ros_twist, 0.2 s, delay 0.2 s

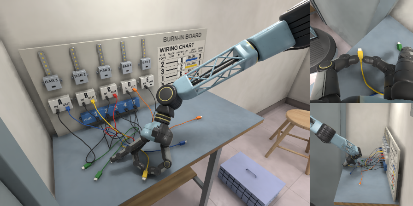R 493 344 21, -51 50 -70, 58 80 15, 8, tips 0 -18 158, 30 116 165, 0 13 160, -30 121 160. Camera 147 392 505, 83 -22 -51, -27 -96 -3

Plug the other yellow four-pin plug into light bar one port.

twist: {linear: {x: 0.022, y: 0.034, z: 0.124}, angular: {x: -0.01, y: 0.03, z: -0.81}}
gripper: {position: 0.000}
thumb: {thumb_x: 0.000, thumb_y: 0.006, thumb_z: 0.001}
index: {index_x: 0.000, index_y: -0.012, index_z: 0.012}
middle: {middle_x: 0.000, middle_y: -0.010, middle_z: -0.005}
ring: {ring_x: 0.000, ring_y: -0.021, ring_z: 0.014}
